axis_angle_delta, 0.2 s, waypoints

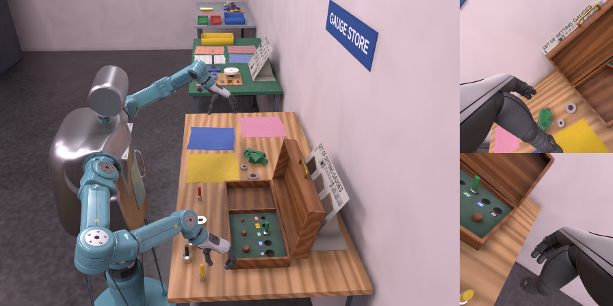R 407 -399 157, 0 0 -100, 98 -21 0, 40, tips 15 19 124, 21 74 125, 4 74 125. L 507 276 383, 0 0 -100, -100 0 0, 96, tips 15 12 123, 21 -106 124, 4 -106 125. Base. Camera 314 -1266 1143, 12 84 -53, 99 -14 0

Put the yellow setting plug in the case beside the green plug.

right position: 0.1 0.1 0.0; rotation: -0.21 0.30 -0.93 0.7; gripper: 4.0; thumb: 0.0 0.0 0.0; index: 0.0 0.0 0.0; middle: 0.0 0.0 0.0
left position: 0.0 0.0 0.0; rotation: -0.38 -0.92 0.04 0.1
base: -0.6 0.8 -4.5
